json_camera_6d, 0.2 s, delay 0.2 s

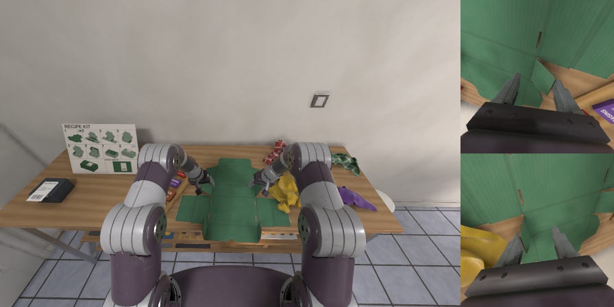R 134 171 872, -30 51 80, -95 -24 -21, 59. L -128 169 888, 22 53 82, -97 17 16, 66. Base. Camera 1652, 0 -72 -69
{"right": {"position": [0.134, 0.171, 0.872], "rotation": [-0.083, 0.825, -0.559, -0.950, -0.236, -0.207], "gripper": 0.059}, "left": {"position": [-0.128, 0.169, 0.888], "rotation": [0.056, 0.829, -0.556, -0.973, 0.170, 0.156], "gripper": 0.066}, "base": [0.000, 0.000, 0.000]}

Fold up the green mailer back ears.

{"right": {"position": [0.084, 0.181, 0.885], "rotation": [-0.037, 0.823, -0.566, -0.918, -0.252, -0.306], "gripper": 0.036}, "left": {"position": [-0.079, 0.165, 0.880], "rotation": [-0.033, 0.822, -0.568, -0.916, 0.203, 0.346], "gripper": 0.039}, "base": [0.000, 0.000, 0.000]}
